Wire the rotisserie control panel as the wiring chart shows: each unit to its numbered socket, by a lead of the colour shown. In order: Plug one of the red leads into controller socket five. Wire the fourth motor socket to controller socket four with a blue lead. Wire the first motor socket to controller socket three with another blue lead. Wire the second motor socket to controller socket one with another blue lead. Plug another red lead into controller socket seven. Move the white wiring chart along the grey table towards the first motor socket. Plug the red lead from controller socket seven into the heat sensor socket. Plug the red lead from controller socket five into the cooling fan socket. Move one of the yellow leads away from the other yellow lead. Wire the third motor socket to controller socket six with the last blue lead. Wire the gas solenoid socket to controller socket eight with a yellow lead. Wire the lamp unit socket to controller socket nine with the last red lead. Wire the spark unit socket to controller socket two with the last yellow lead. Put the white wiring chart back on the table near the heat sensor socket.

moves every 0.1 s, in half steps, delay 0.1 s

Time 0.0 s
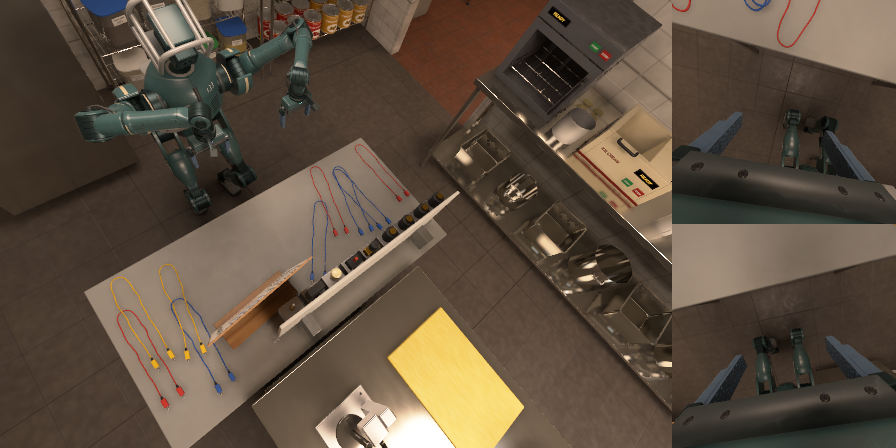C564 R434759419500600500423500436110e360717409 L503764481500600500423500436110e501723555

hold
R500496500 L500496500
R500484500e500482500 L500482500e500482500
R500466500e500464500 L500466500e500464500
R500452500e500454500 L500452500e500454500
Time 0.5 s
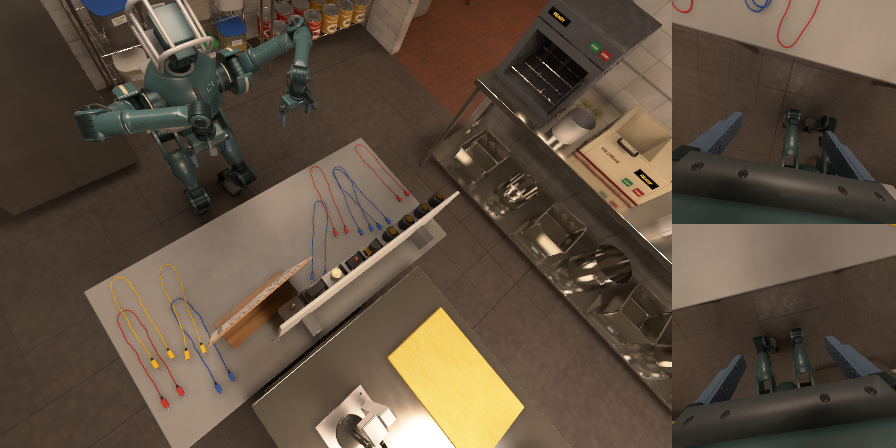C564 R434756419500600500423500436110e360716409 L503761481500600500423500436110e500722555

R500446500e501454501 L500446500e499454499
R500448500e501456501 L500448500e499454499
R500454500e501456501 L500454500e500456500
R500460500e500458500 L500460500e500458500
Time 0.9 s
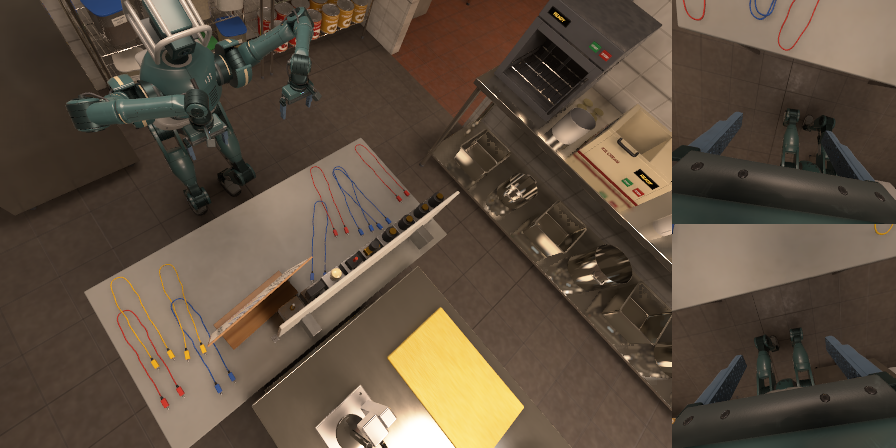C564 R434744419500600500423500436110e360704409 L503749481500600500423500436110e500709554

R500460500e500458500 L500460500e500458500
R500462500e499460499 L500462500e500460500
R500470500e498462496 L500470500e501462501
Re498478496 Le503478503
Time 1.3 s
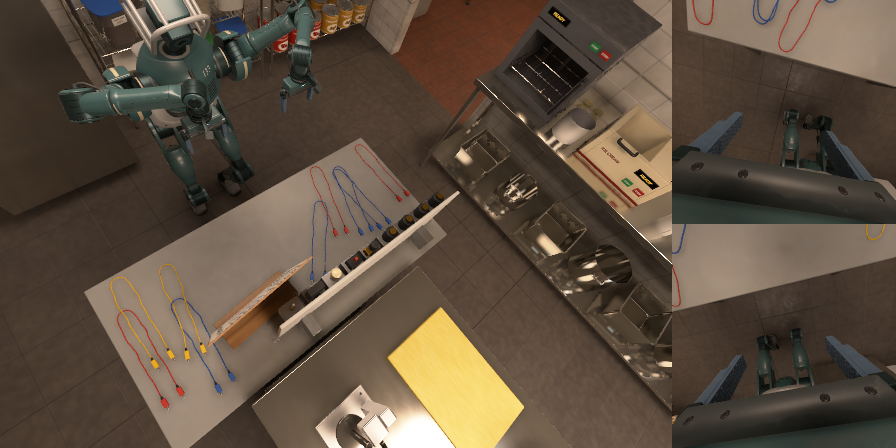C564 R434737419500600500423500436110e360697409 L503742481500600500423500436110e500703554

hold
hold
hold
hold
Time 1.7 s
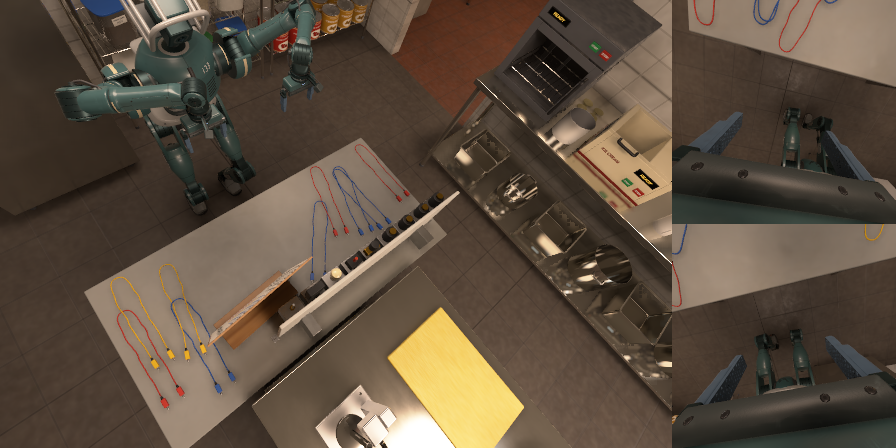C564 R434736419500600500423500436110e360694409 L503741481500600500423500436110e501700555

hold
L499500499
L494502495497496503500
L489506488495492506500
L484510482492488509500
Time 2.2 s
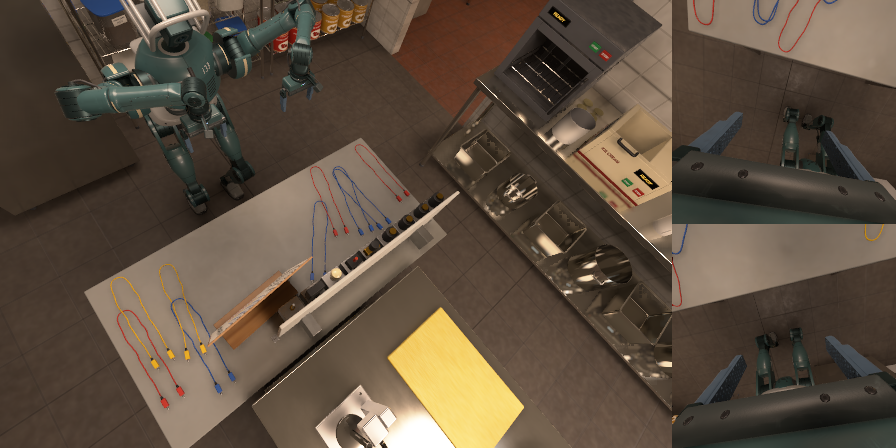C564 R434736419500600500423500436110e360694409 L502741480498600498425498434110e501700554

L476512476489484512500
L470512470488480516500
L464512465487476520500
L458512460486470525500
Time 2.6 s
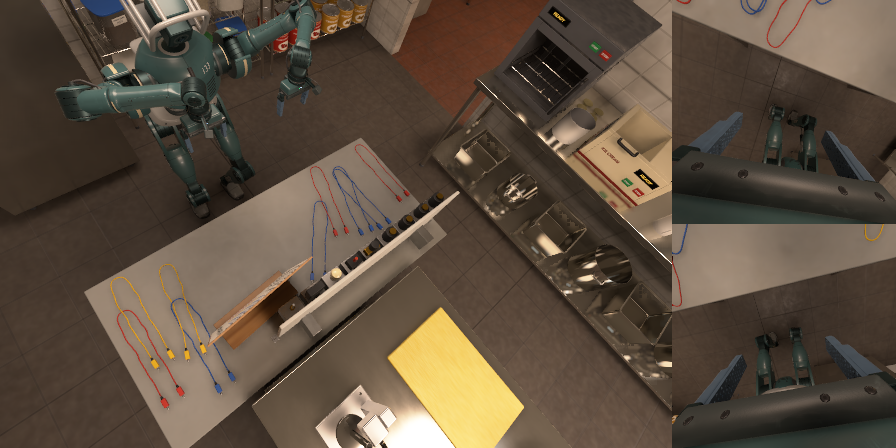C564 R434736419500600500423500436110e360694409 L497744475491599492432488427110e502701554

L451512456485466529500
L448510453485462535500e506508500
L442504451488456540500
L439498448488452546500
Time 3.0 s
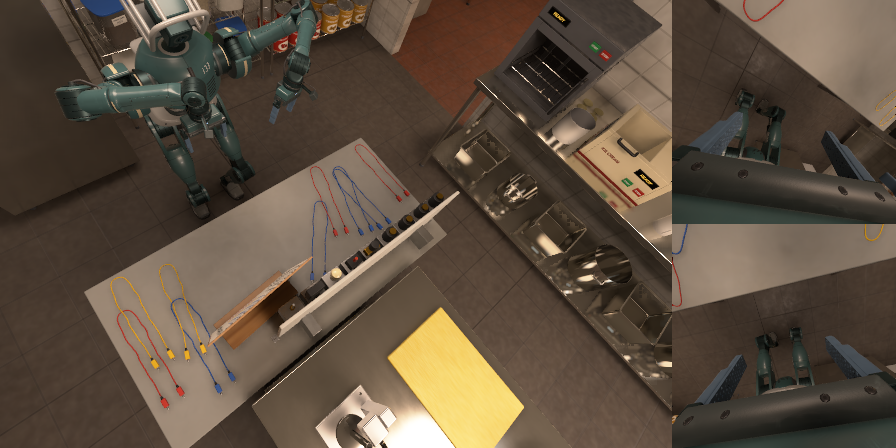C564 R434736419500600500423500436110e360694409 L488746466474594477457468416110e503704553

L438494447491448551500
L442486445496444558500
L443480443501442565500
L448474445504438573500
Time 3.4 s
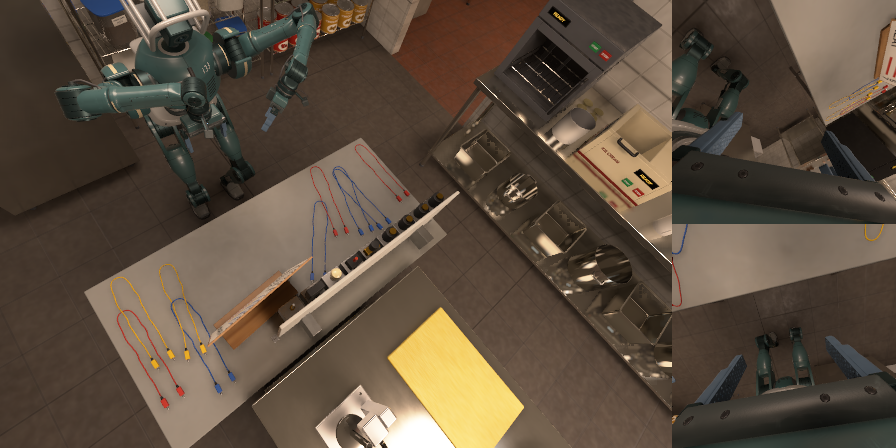C564 R434736419500600500423500436110e360694409 L475745455454579459506456410110e505706552

L455470446510436579500
L466466448514436586500e514526499
L477464447519436590500e514528499
L490466451522438595500e514528499
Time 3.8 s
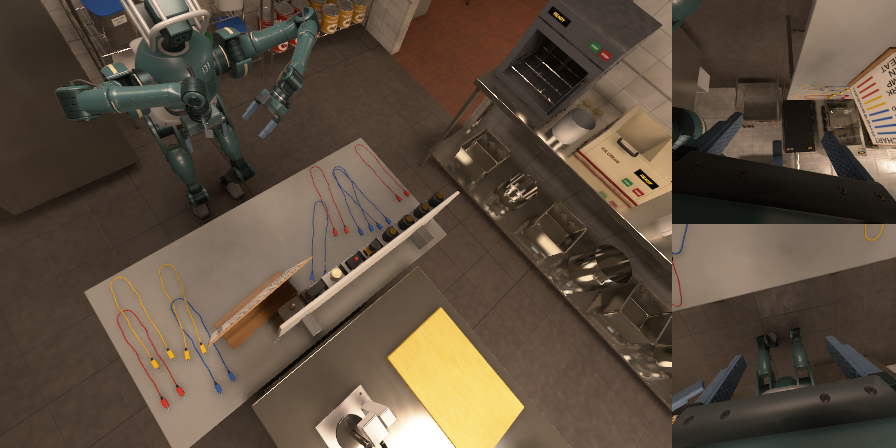C564 R434736419500600500423500436110e360694409 L465739443441552438564483425110e507710552

L503470455526438599500e511524499
L518478457529438602500e511524499
L529486462529440605500
L538492467529442605500
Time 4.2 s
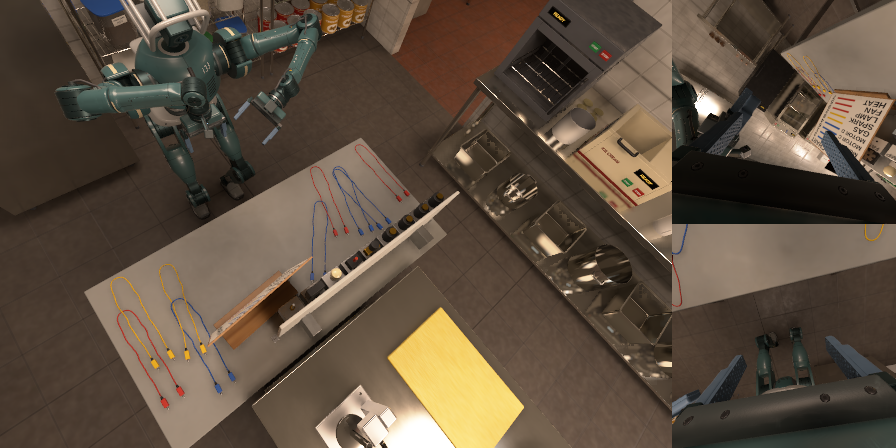C564 R434736419500600500423500436110e360694409 L465733433447524419579550464110e510715551

L543500474528444603500
L544512481526444602500e508522500
L550526489526446602500e507522498
L552536496524446599500e507518498
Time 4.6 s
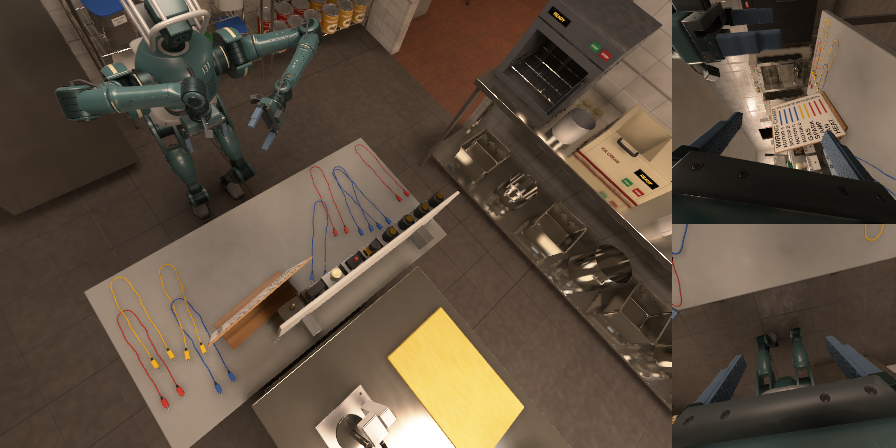C564 R434736419500600500423500436110e360694409 L474733427472512405525597504110e511719551

L553544504521444597500e507516498
L552554514519444592500e506516500
L548562524519444587500e504514501
L543566530517446580500e504514501
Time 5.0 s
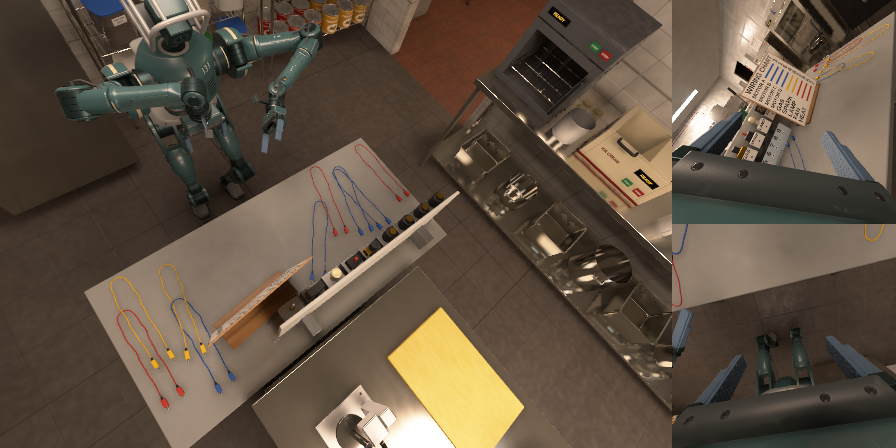C564 R434736419500600500423500436110e360694409 L485742428502518402451586515110e513723551

L536568538515446573500e503512497
L532568542513446566500e504512498
L527564548512446559500e504510501
L522562550511448553500
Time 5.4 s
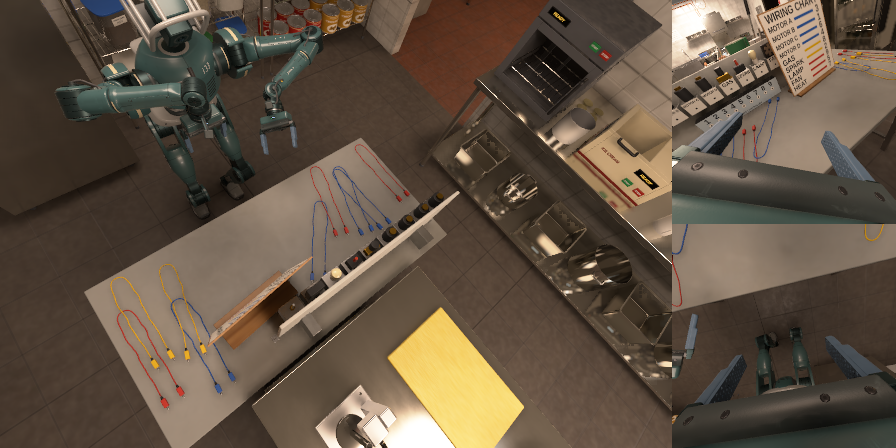C564 R434736419500600500423500436110e360694409 L493757436525537411411546494110e514726551

L518556551511452545500
L514552550511456539500
L510544549509460532500
L507540546508464526500
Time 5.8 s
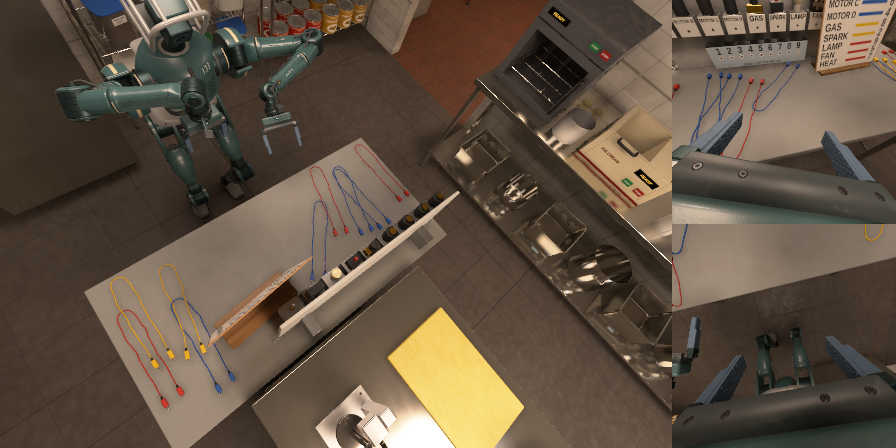C564 R434736419500600500423500436110e360694409 L497770448540557428409513460110e514729551

L505532539507468522500
L505526534505472518500
L501520528505478512500
L501514523503484508500
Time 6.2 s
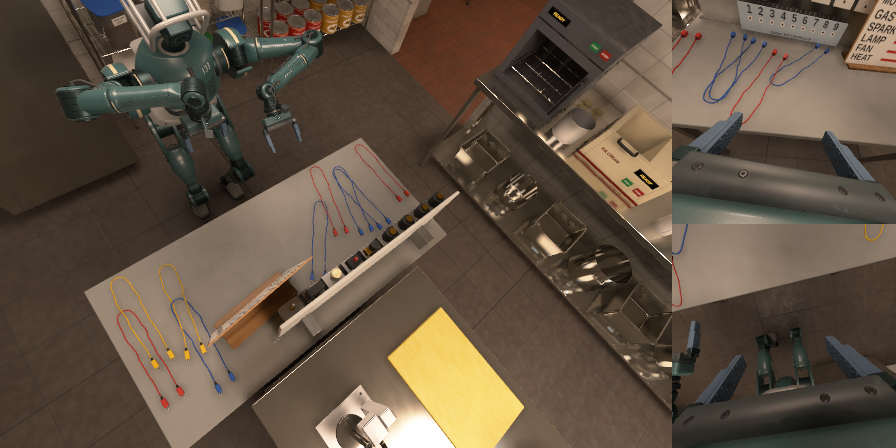C564 R434736419500600500423500436110e360694409 L498776455545565439418502442110e515730551

L501508514502490504500
L500504506
L500502500
hold
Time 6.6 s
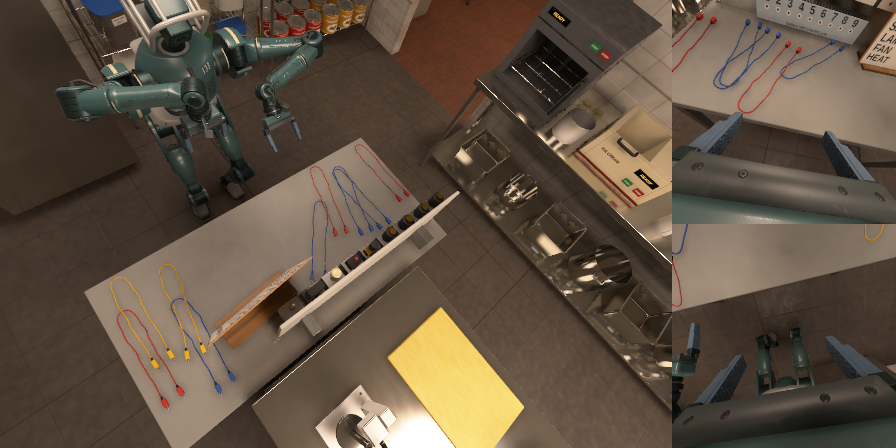C564 R434736419500600500423500436110e360694409 L499778459547568444424500435110e515730551

L500500500
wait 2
R502502504501502499500
R506504508506506497500
R511508515510512492500
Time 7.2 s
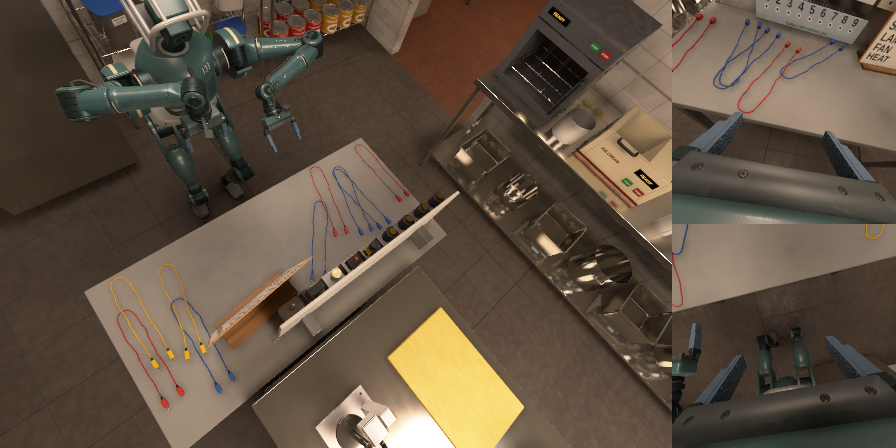C564 R434736420501600501422501437110e360694409 L499778459547568444423500436110e515730551

R517510520514518491500
R521512527519522488500e494506495
R524512536523526486500e490506493
R526510540529532486500e490508491
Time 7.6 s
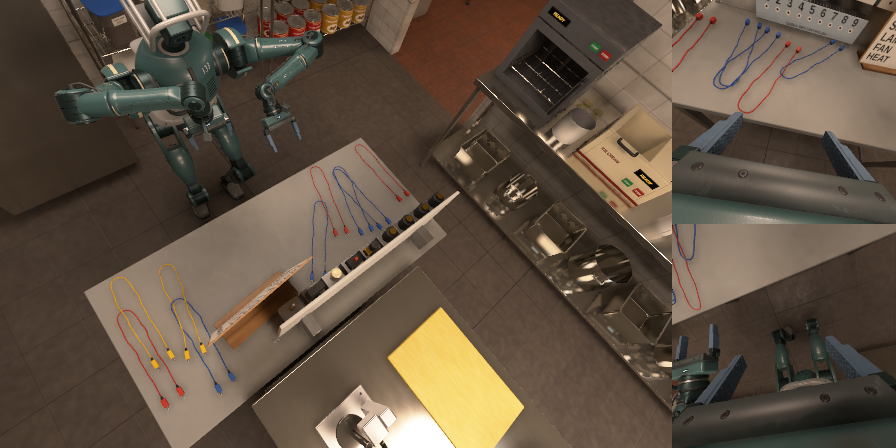C564 R438739425509599512415514449110e360696408 L499778459547568444423500436110e515730551

R531508544535538485500e489512488
R534504549540544488500e489516488
R535498553548548489500e488518486
R538492553553554492500e486518485
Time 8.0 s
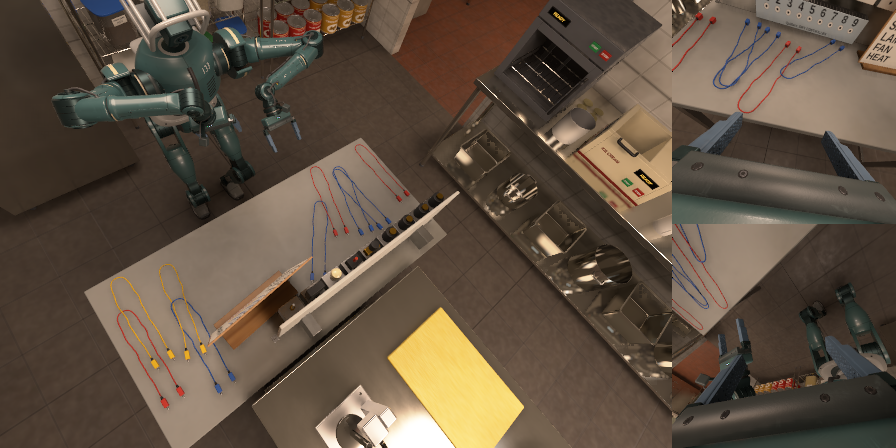C564 R445740435525591533407531483110e357698405 L499778459547568444423500436110e515730551

R539484552561558495500e484518485
R541478547568562499500
R542470540577564505500
R541462532583566510500
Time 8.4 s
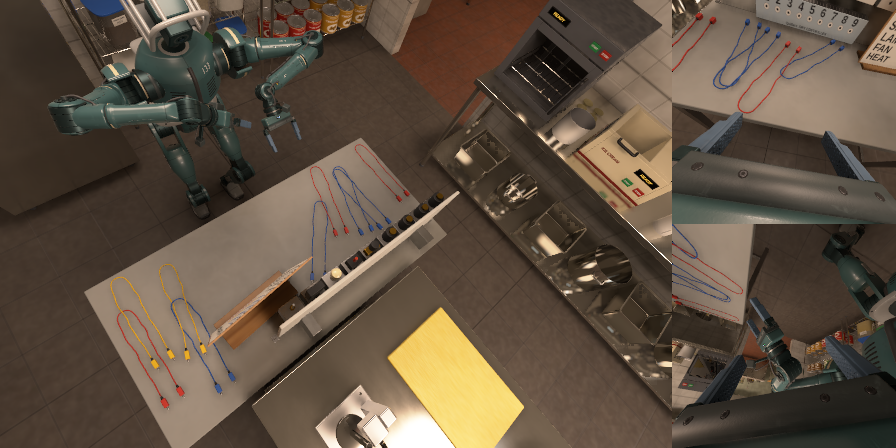C564 R453736446546570555412528538110e354702402 L499778459547568444423500436110e515730551

R541458518589568515500
R540458504593568519500
R537460485600568523500
R534464469603566526500
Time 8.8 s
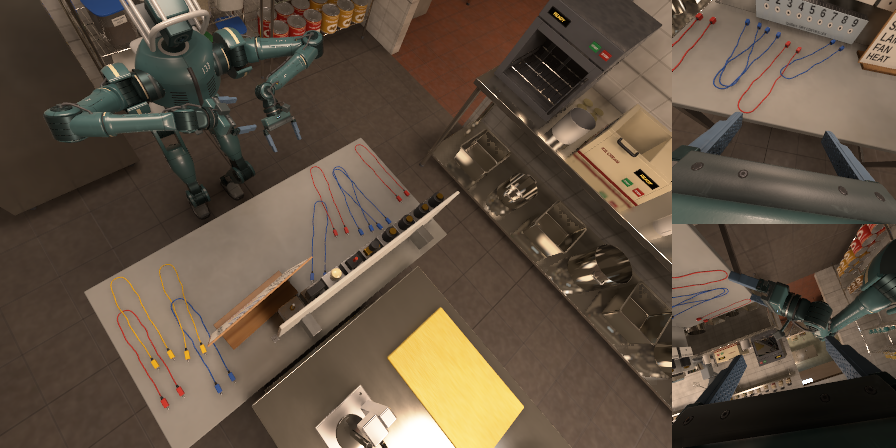C564 R462728448570537561443477579110e350707399 L499778459547568444423500436110e515730551

R529474453608566527500
R525486439610564527500
R517500427612562528500
R507514418612562525500e478532488
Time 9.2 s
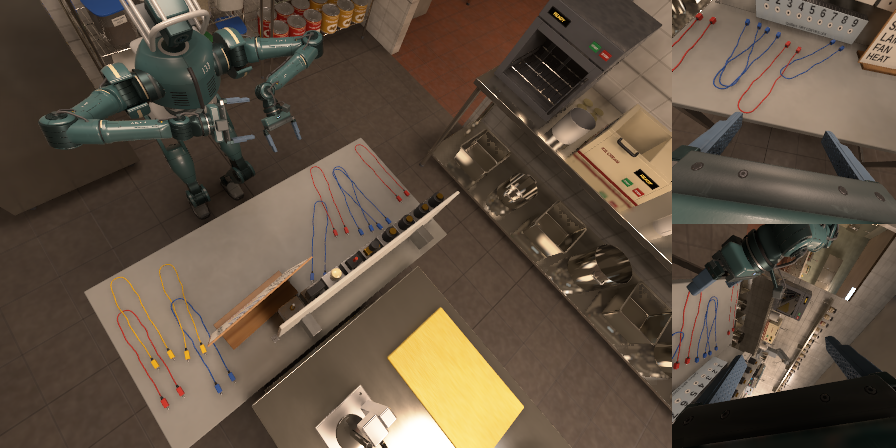C564 R468723437591511540489414549110e345712397 L499778459547568444423500436110e515730551

R497530411610562524500e477530490
R487544410609562520500e477526493
R477560412604562519500e478524494
R465572417599562516500e479522497
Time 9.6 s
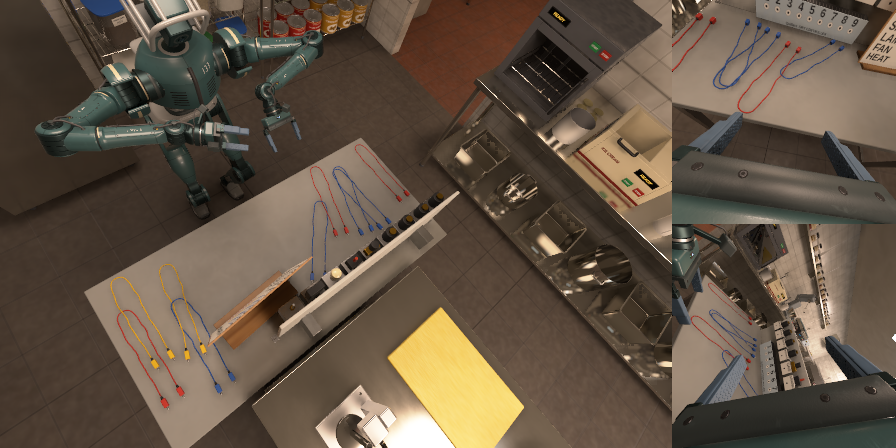C564 R466731419599510503510405469110e340718395 L499778459547568444423500436110e515730551

R454580423593562514500e479520497
R446584432586562513500e480518498
R439584442577562510500e483516498
R432586453570560509500e484518499
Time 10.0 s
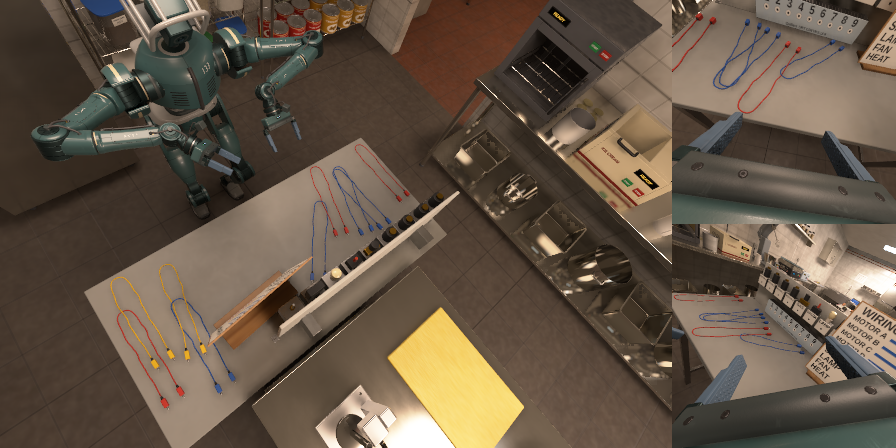C564 R455748403591529470490446417110e336723394 L499778459547568444423500436110e515730551

R429580463561558507500e484516499
R426574471553556507500e486514501
R428566481544552508500e489510501
R431560487539546508500
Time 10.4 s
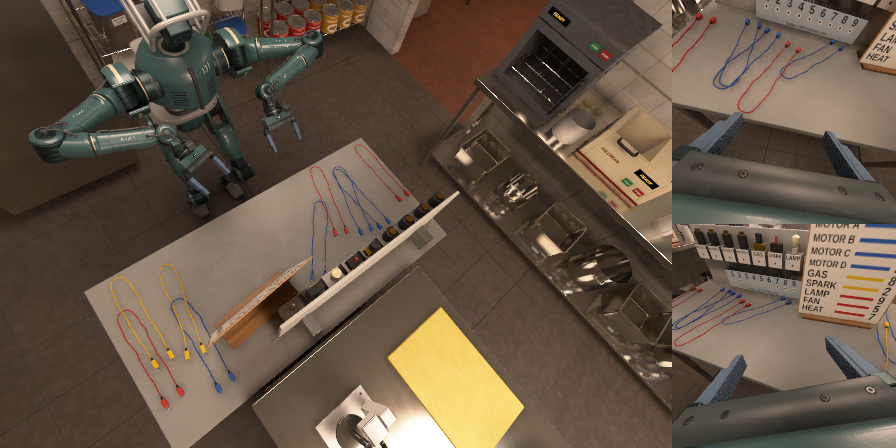C564 R440765396572550452454482413110e332727394 L499778459547568444423500436110e515730551

R439550490532542507500
R446542494524536506500
R455532497519530506500
R463526499514524505500
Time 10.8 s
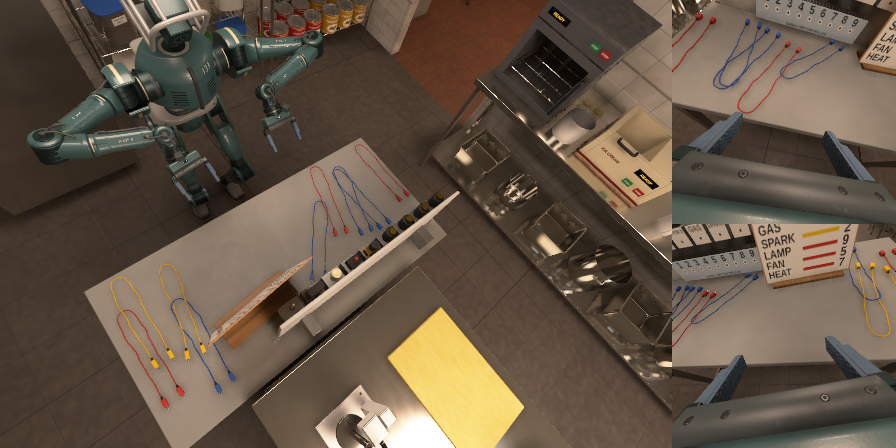C564 R427775394554564446431497428110e329729394 L499778459547568444423500436110e515730551

R475518501509516502500
R486510501504510501500
R494502500501504501500
hold
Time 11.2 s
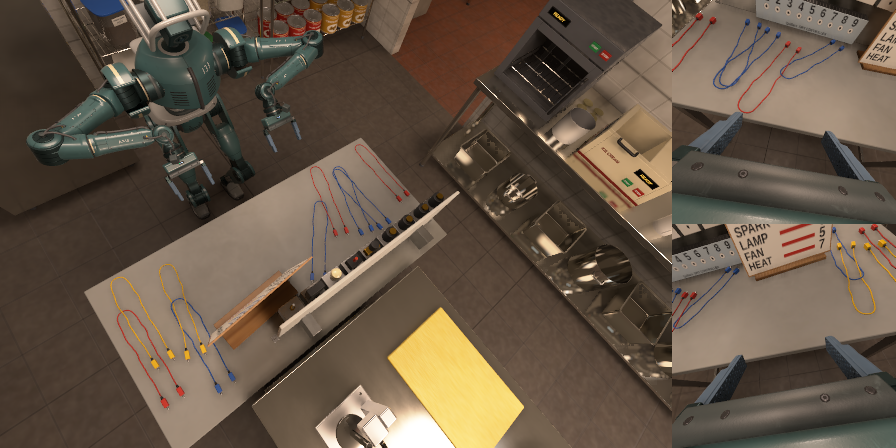C564 R422778394547568444423500436110e328730394 L499778459547568444423500436110e515730551

hold
hold
R500500500500500500460 L500500500501500501460
R500500500500500500460 L500500500501500501460
R500500500500500500460 L500500500500500500460
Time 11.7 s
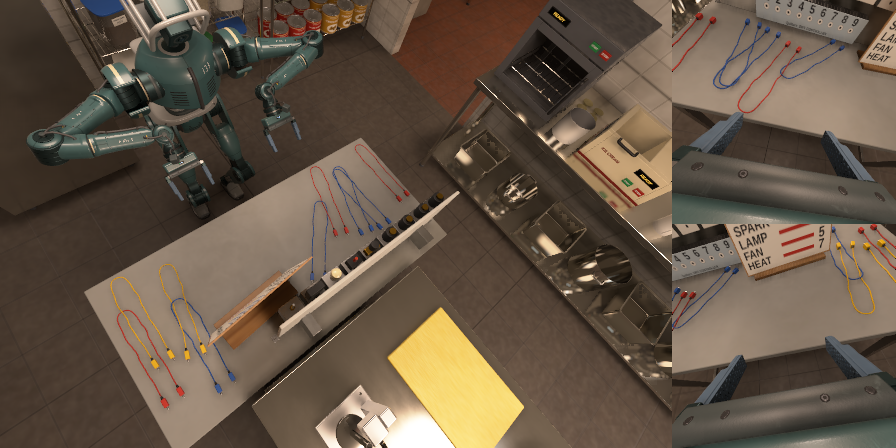C564 R422778394547568444423500436109e329730394 L499778459547568444423500436104e515730551

R500500500500500500460 L500500500499500499460
R500500500500500500460 L500500500500500500460
R500500500500500500460 L500500500500500500460
R500500500500500500460 L500500500500500500460
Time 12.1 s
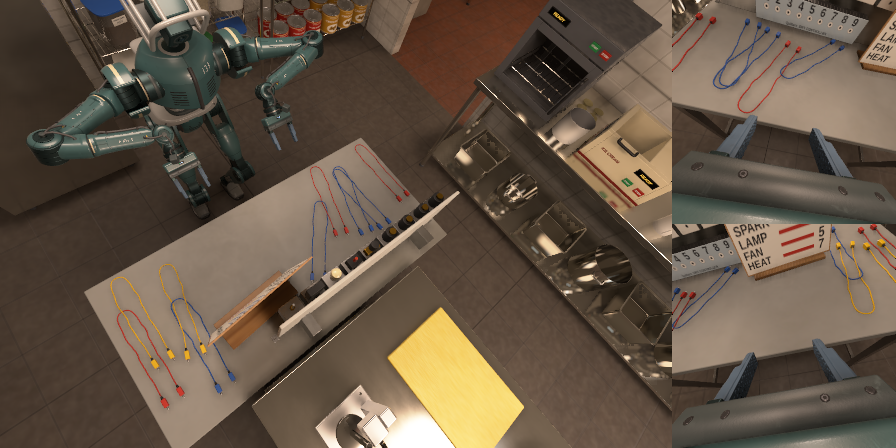C564 R422778394547568444423500436068e329730394 L499778459547568444423500436064e515730551

R500500500500500500460 L500500500500500500465
hold
hold
hold
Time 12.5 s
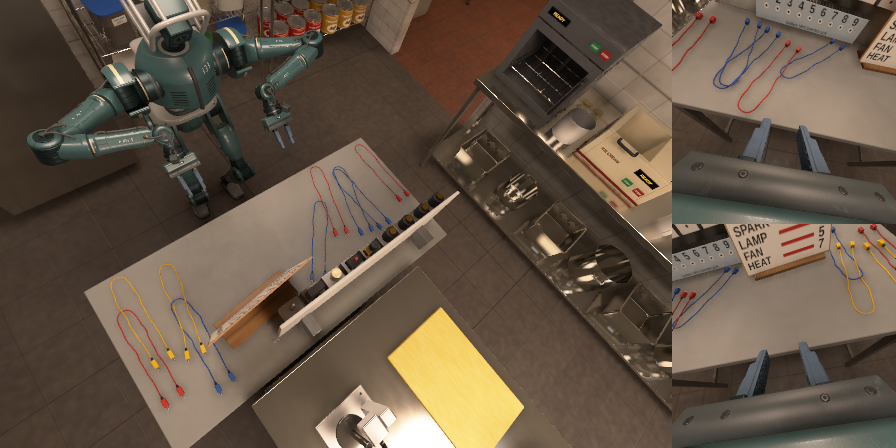C564 R422778394547568444423500436037e329730394 L499778459547568444423500436032e515730551

hold
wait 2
E498501
E494502
E491503
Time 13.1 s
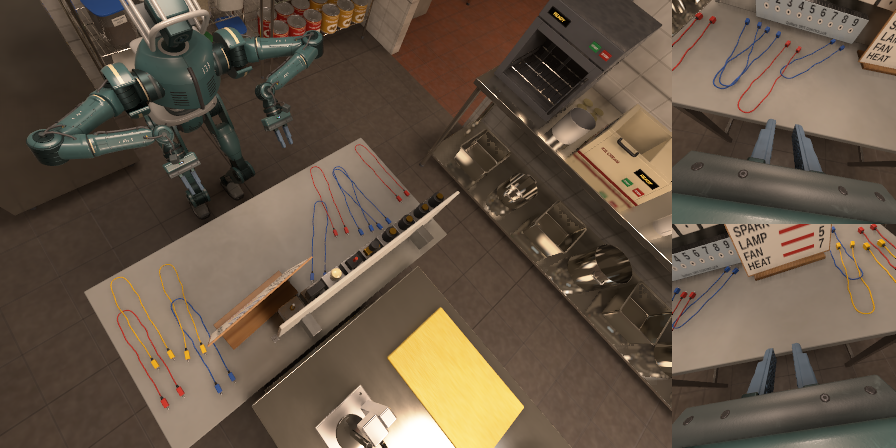C564 R422778394547568444423500436024e329730394 L499778459547568444423500436024e515730551

hold
hold
hold
hold
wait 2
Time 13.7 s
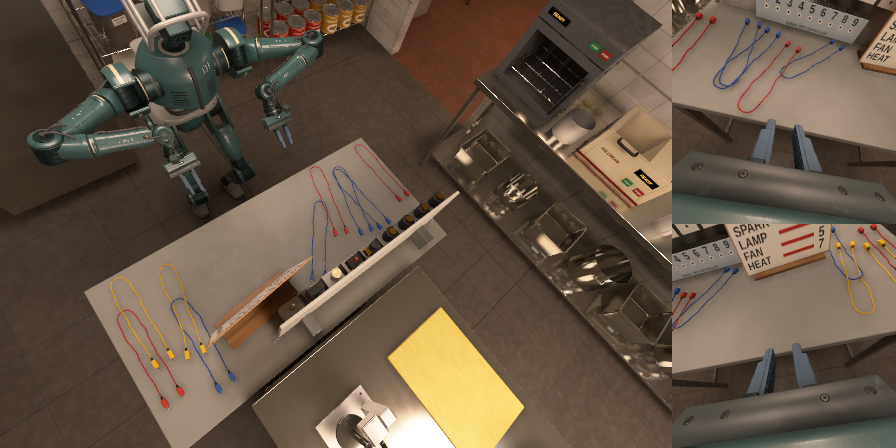C564 R422778394547568444423500436024e329730394 L499778459547568444423500436024e515730551

hold
B501501500
B506503500
B515508500
B525513499
B534518499
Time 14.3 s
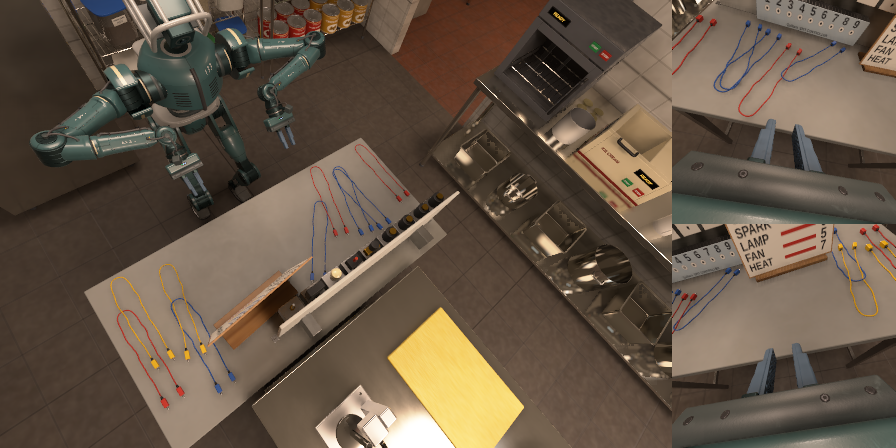C564 R426778393547568444423500436024e331730393 L502778457547568444423500436024e518730550

B542522499
B549525499
B554528499
B558530499
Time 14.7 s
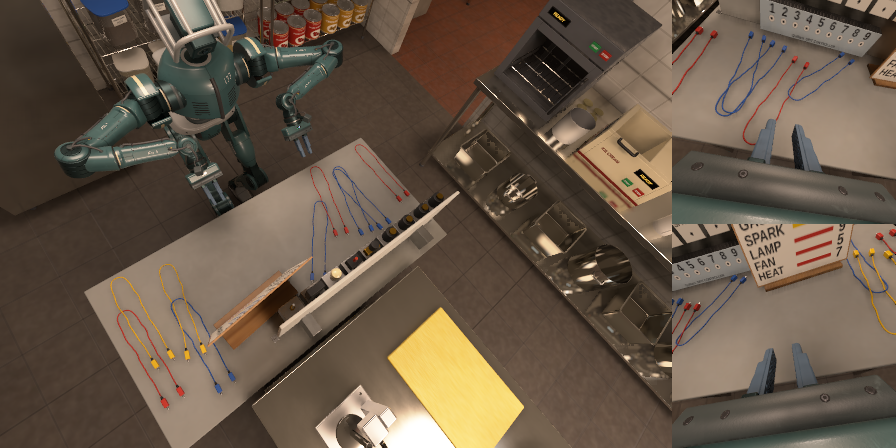C564 R445778385547568444423500436024e349730386 L522778449547568444423500436024e535730542

B560531499
B561532499
B560532499
B558530499
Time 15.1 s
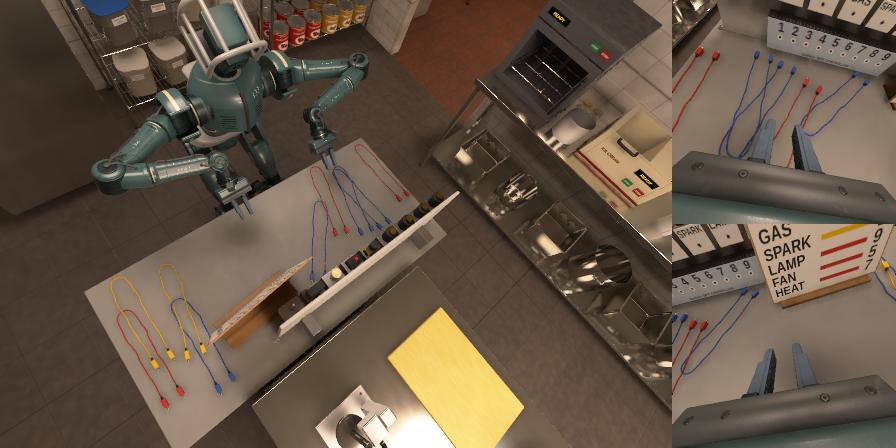C564 R472778373547568444423500436024e375730375 L549778437547568444423500436024e562730531

R500500500 B554528499
B549525499
B542522499
B534518499
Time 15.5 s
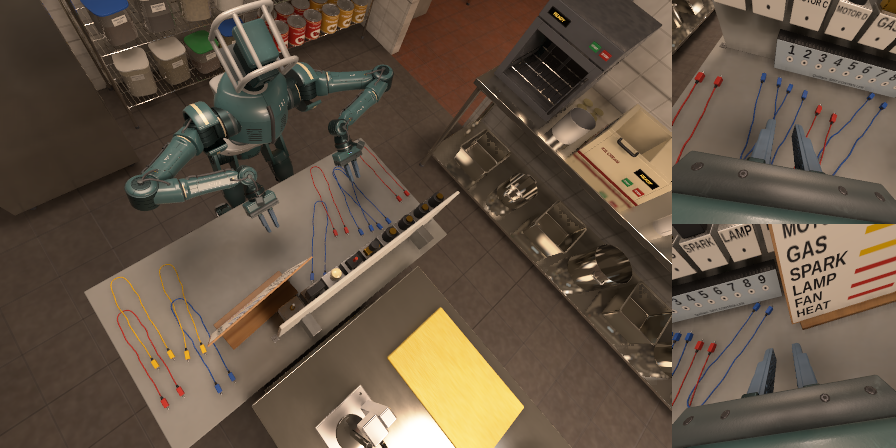C564 R495778363546568443423500437024e399730365 L572778427546568444423500436024e586730520

B526514499
B517509500
hold
hold
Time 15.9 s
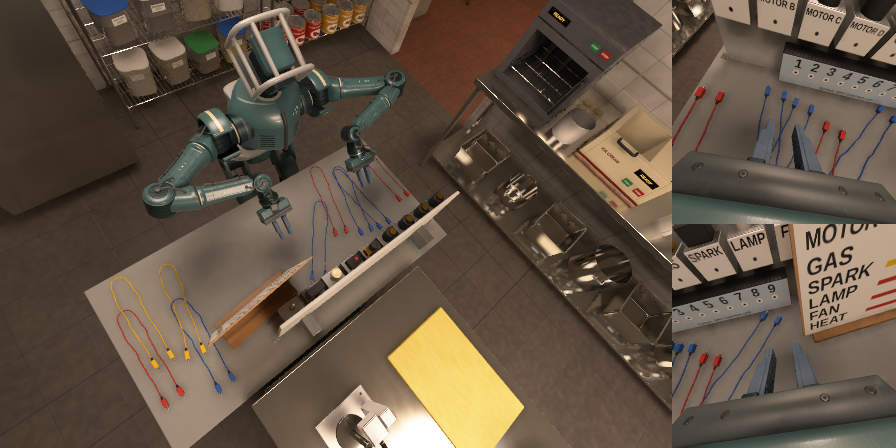C564 R505778359546568443423500437024e411730360 L582778422546568444423500437024e599730515

hold
hold
hold
hold
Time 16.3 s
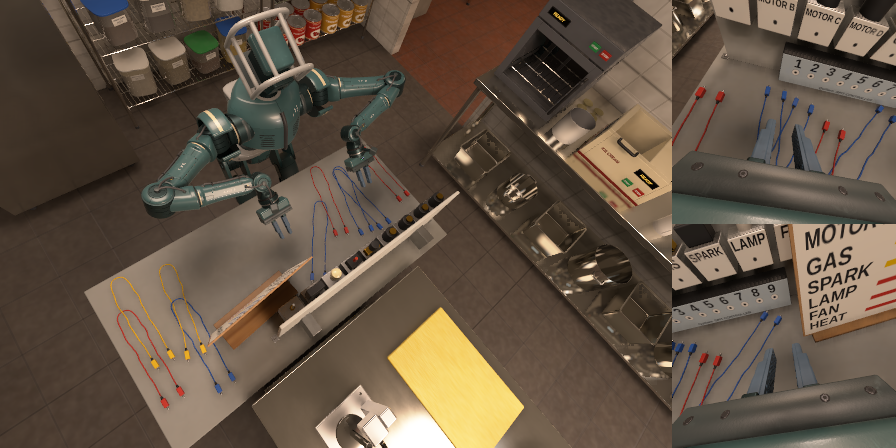C564 R505778359546568443423500437024e411730360 L582778423546568444423500437024e599730515

hold
R526512516500506500500 L517512501
R554524535500512500500 L536526501
R575534547500516500500 L553540502
R583536550500518500500e660494495 L556542502
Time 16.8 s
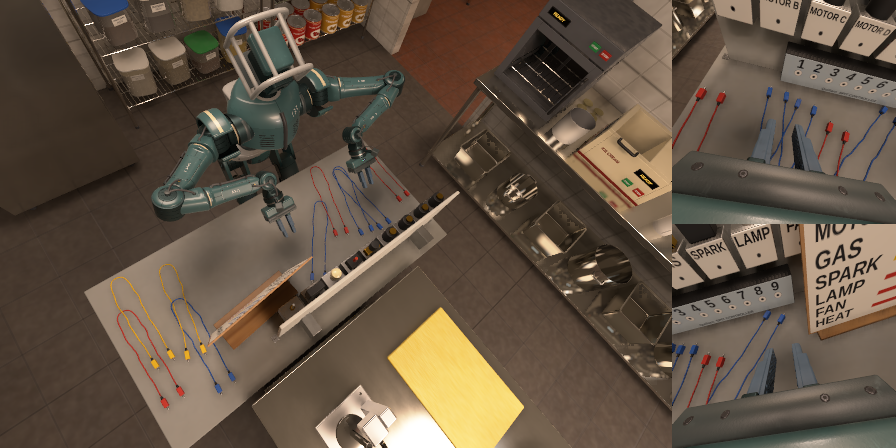C564 R510781363544568441420500440024e422729357 L585781423547568444423500436024e599732517

R586538553500520500500e661502509 L547536503
R585538554500520500500e654518524 L537528502
R583540556502518501500e640530535 L520516501
R585540554500518500500e628532546
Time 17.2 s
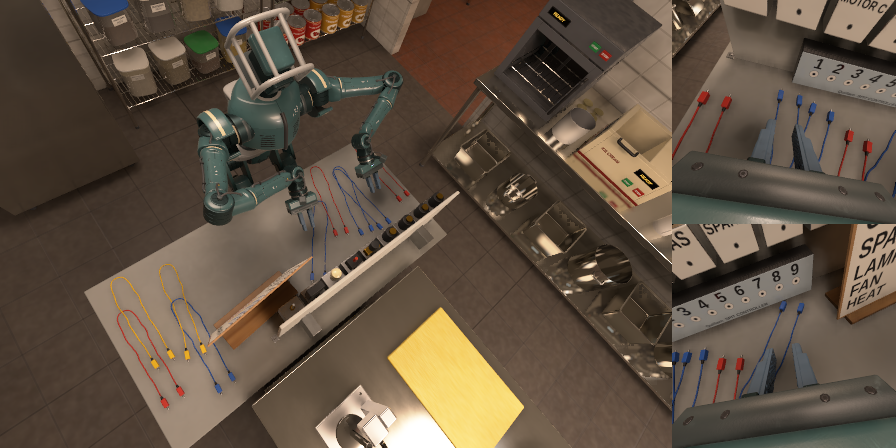C564 R528789373535568436412500452024e456730359 L595788423546568443423500437024e599737522

R587542551501516498500e616532557
R584542546501514498500
R573544531
R557538519
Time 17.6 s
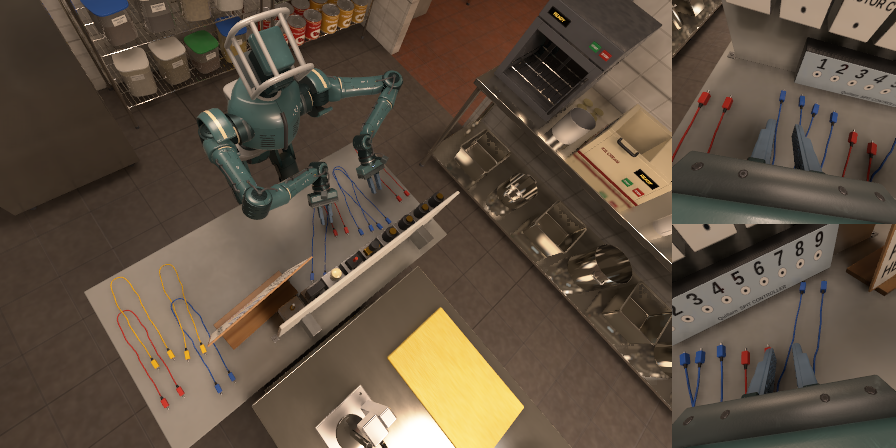C564 R546797384527568432407500464024e481738370 L596789423546568443423500436024e599737522

R532524508
hold
hold
R500500497
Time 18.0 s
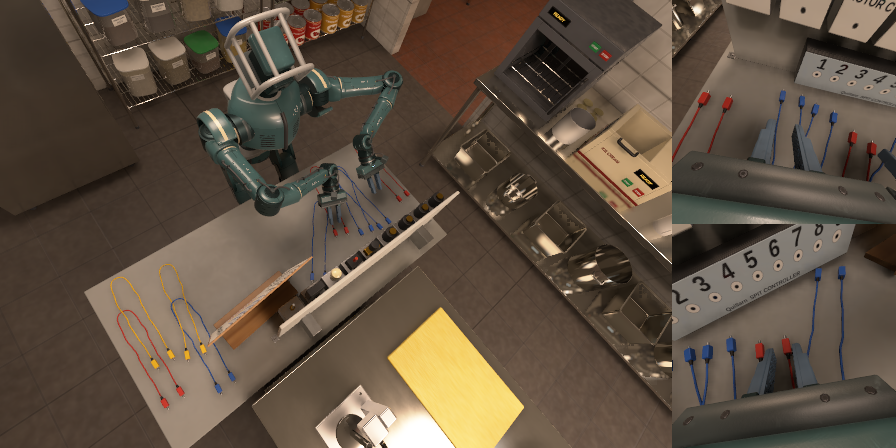C564 R554803387526568432407500464024e488742375 L596789423546568443423500437024e599737522

R501502496500500500500
R505518481
R511536468
R510542469
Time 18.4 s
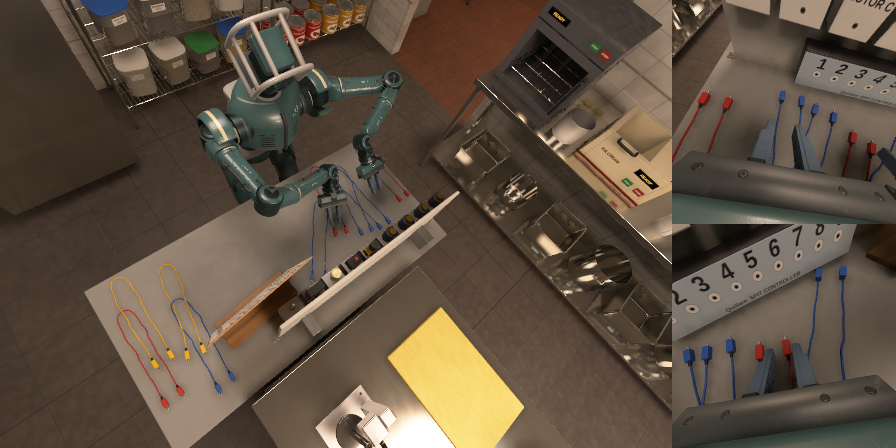C564 R554804386526568432407500464024e487743375 L596789423546568443423500437024e599737522

R505536481
R503530490e502510501
R502528494
R501518498
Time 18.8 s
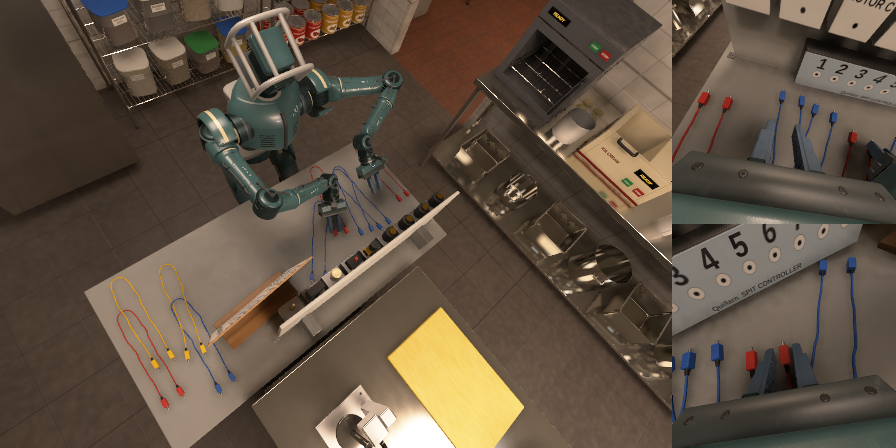C564 R556813380526568432407500464024e487748374 L596789423546568443423500437024e599737522

hold
R500500500
R500500500500500500476
hold
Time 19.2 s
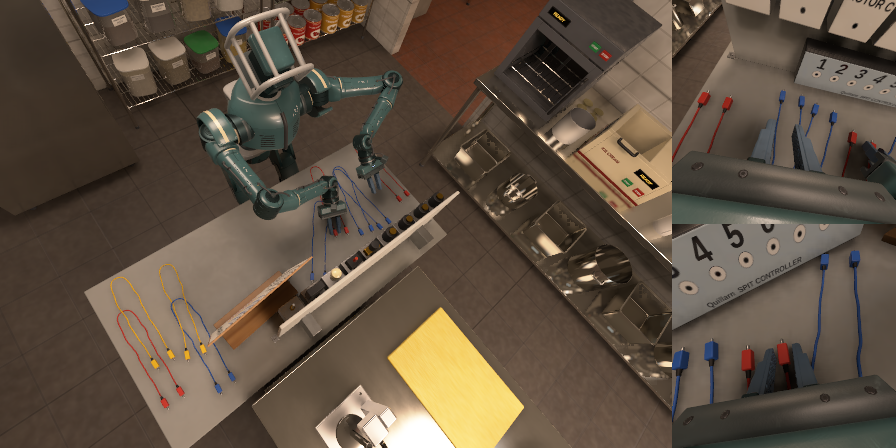C564 R556814380526568432407500464024e487748374 L596789423546568443423500437024e599737522

hold
hold
hold
hold
R493476499
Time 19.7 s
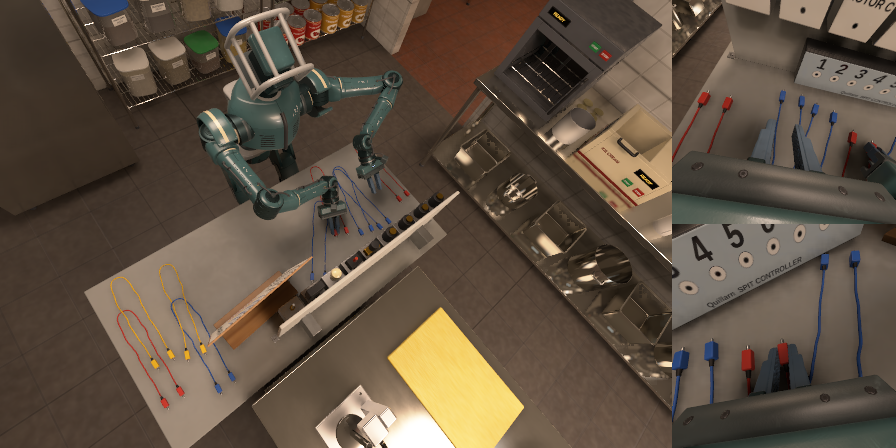C564 R556814380526568432407500464013e487748374 L596789423546568443423500437024e599737522

R484456500500502500500
R478462498500508500500
R477482497500516500500
R474494494500520500500
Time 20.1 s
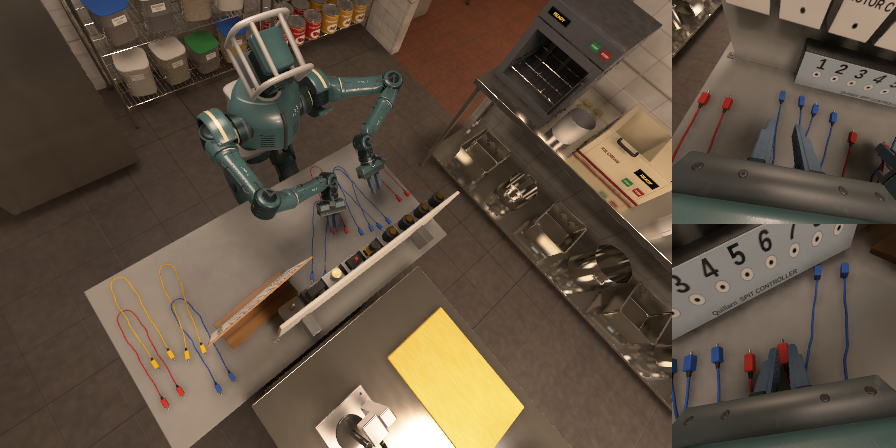C564 R553808380525568431406500466013e485745373 L596789423546568443423500437024e599737522

R473498496500522500500
R471500494499522502500e501500498 L500500500
R471500494500522503500e502500501
R469500493500522500500e498504499
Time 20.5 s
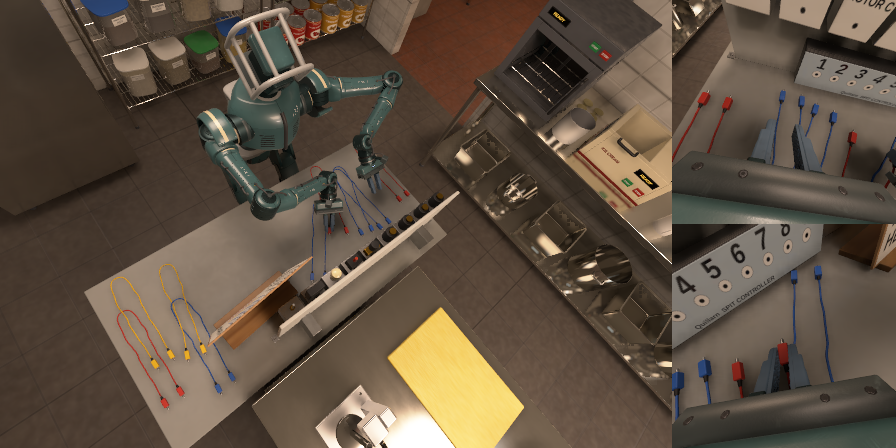C564 R547807379514568428402500481013e485746373 L596789423546568443423500437024e599737522

R469502493500522500500e495508496
R475504495500520500500e503498500
R481508498500518500500e505496504
R486516499e505496504
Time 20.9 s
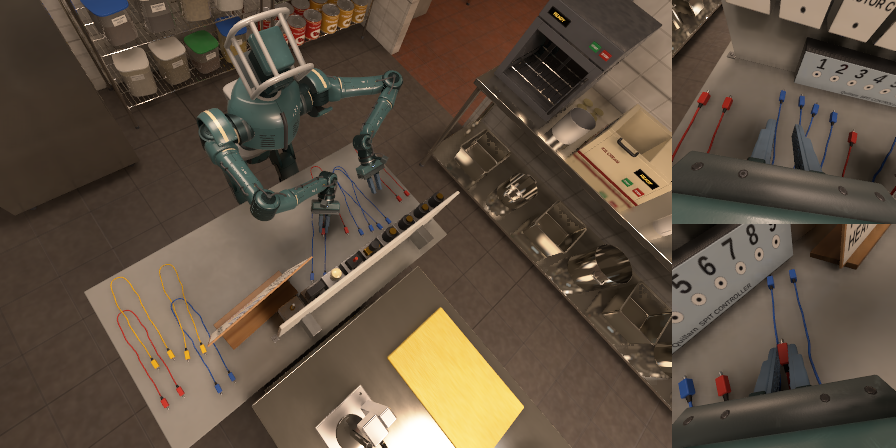C564 R541808378502568427400500497013e485746373 L596789423546568443423500437024e599737522

R490524497e503500503
R496528499502500501500e503506503
R500526500
R500518500
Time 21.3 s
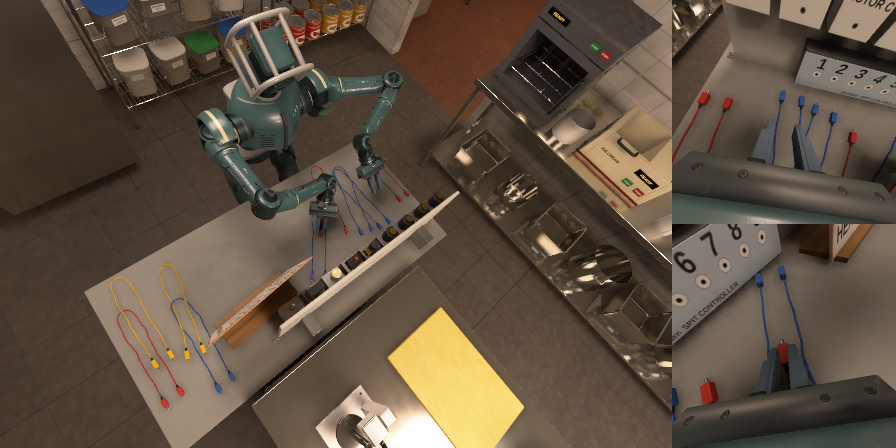C564 R539812377499568427400500501013e486746373 L596789423546568443423500437024e599737522

hold
hold
hold
R500500500500500500511
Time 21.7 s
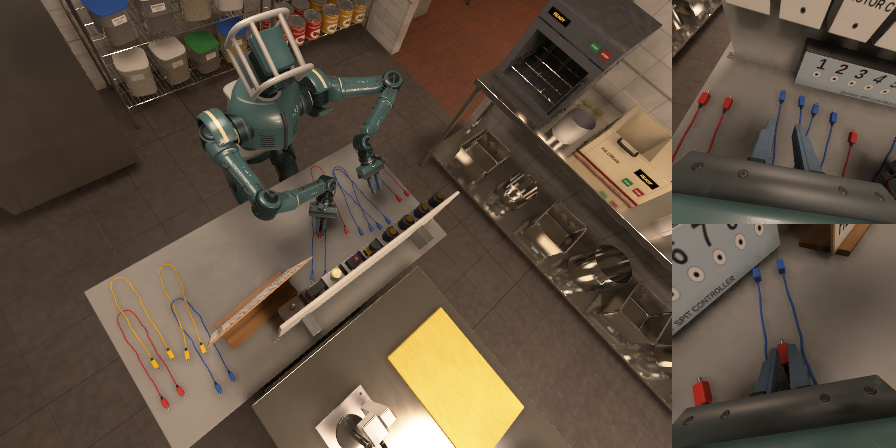C564 R539814377499568427400499501013e486748373 L596789423546568443423500437024e599737522

hold
hold
hold
R500486503
